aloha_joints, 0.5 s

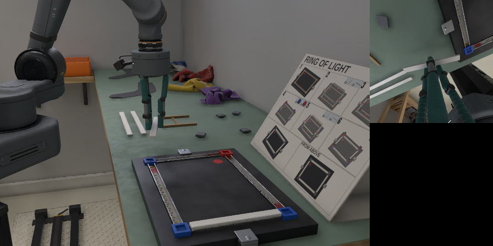R joints -16 75 11 122 -14 55 -43, 362 -198 81, 0 0 -100, -49 -87 0, 27. Torso joints 717. Base. Camera -425 -749 381, 83 47 -30, 50 -87 0
[-0.286, 1.300, 0.197, 2.122, -0.250, 0.954, -0.758, 0.21, 0.717, 0.000, 0.000, 0.000]

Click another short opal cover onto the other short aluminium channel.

[-0.165, 1.335, 0.290, 1.979, -0.263, 1.011, -0.282, 0.15, 0.717, 0.000, 0.000, 0.000]
